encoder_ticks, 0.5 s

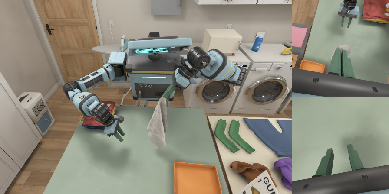R joints 105 51 -78 107 97 -73 -36, 499 -164 108, 5 44 -90, 100 -1 5, 32. L joints 138 34 -72 92 119 -84 -26, 486 70 410, 12 -56 -82, -99 0 -15, 2. Torso joints 414. Base. Camera 1083 24 869, -78 -6 -62, -7 100 -1
3242,2623,1163,3269,3151,1221,1640,32,3621,2440,1224,3091,3401,1092,1756,2,414,0,0,2048

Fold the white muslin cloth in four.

3241,2630,1165,3277,3154,1221,1641,32,3625,2437,1232,3082,3404,1089,1758,4,414,0,0,2048
